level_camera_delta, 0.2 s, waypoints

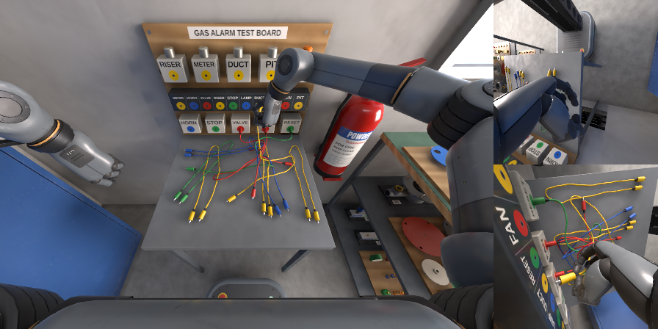R 31 349 525, -64 53 56, 22 82 -53, 0, tips 14 39 106, 24 51 108, 6 45 63, -14 43 56. L -372 337 279, -31 73 62, -63 -64 44, 6, tips 17 -30 107, 25 -62 109, 6 -44 75, -13 -40 67. Base. Head 0 50. Camera 1282, 0 76 65, 100 0 0

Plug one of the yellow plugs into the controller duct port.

R501500500500500500500t505513494i499488491m500500500r500500500 L500500500t501501500i500500500m500500499r500500499 B500500500
